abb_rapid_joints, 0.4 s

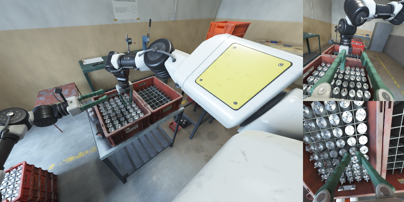R joints 127 2 -131 39 -67 36 131, 750 -215 136, 1 0 -100, 0 -100 0, 22. L joints 86 6 -28 50 -71 22 19, 701 -73 303, 1 -100 0, -100 -1 0, 52. Torso joints 425. Camera 197 -47 649, 61 -42 -67, -57 -82 0
T_ROB_R: MoveAbsJ [126.6,2.1,-131.3,38.6,-67.1,35.5,131.4], vmax, fine, tool0;
T_ROB_R: g_MoveTo 22.0;
T_ROB_L: MoveAbsJ [86.4,6.0,-27.5,50.1,-71.4,22.0,19.3], vmax, fine, tool0;
T_ROB_L: g_MoveTo 51.8;
Set_torso [425.2];

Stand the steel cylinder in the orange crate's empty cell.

T_ROB_R: MoveAbsJ [134.8,7.5,-125.6,50.8,-72.8,32.6,133.5], vmax, fine, tool0;
T_ROB_R: g_MoveTo 45.7;
T_ROB_L: MoveAbsJ [86.3,6.1,-28.2,49.3,-71.2,22.7,18.8], vmax, fine, tool0;
Set_torso [428.5];
